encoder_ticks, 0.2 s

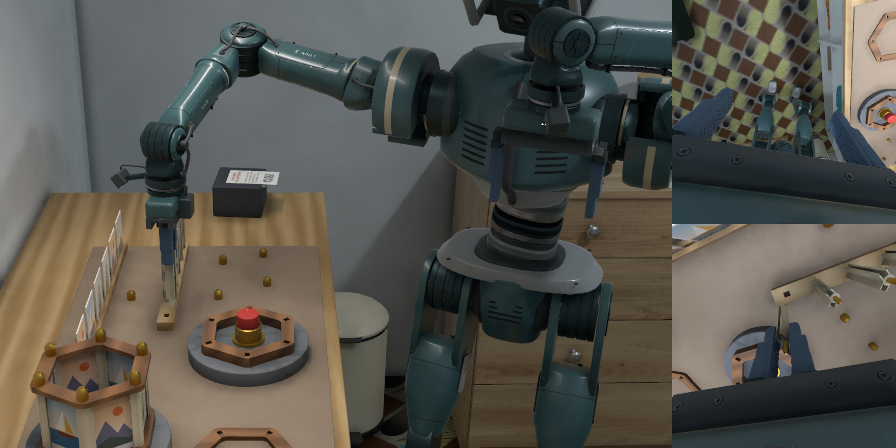R joints 27 101 -44 101 -83 72 -105, 330 -540 153, 0 0 -100, -95 -31 0, 14. L joints 132 20 -112 73 -51 97 -133, 486 113 439, 0 0 -100, 0 -100 0, 110. Torso joints 476. Base. Camera 1663 298 934, -84 -33 -42, -38 93 2
2358,3199,1549,3196,1102,2870,853,14,3554,2281,775,2880,1464,3156,540,110,476,0,0,2048

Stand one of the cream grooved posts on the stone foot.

2365,3193,1608,3264,1096,2929,1137,9,3554,2281,775,2879,1464,3156,540,110,476,0,0,2048
